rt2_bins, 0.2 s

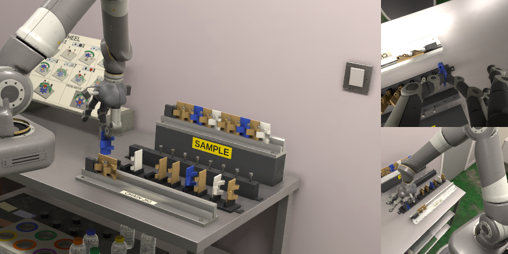R 526 221 149, 3 16 -99, 14 98 16, 0, tips 0 -10 175, 30 104 172, 0 10 178, -30 108 170. Base. Camera -623 -1369 775, 66 69 -29, 74 -67 8

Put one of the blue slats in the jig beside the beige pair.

0 124 101 129 128 128 76 255 128 128 128 128 125 130 128 128 128 128 128 128 128 128 128
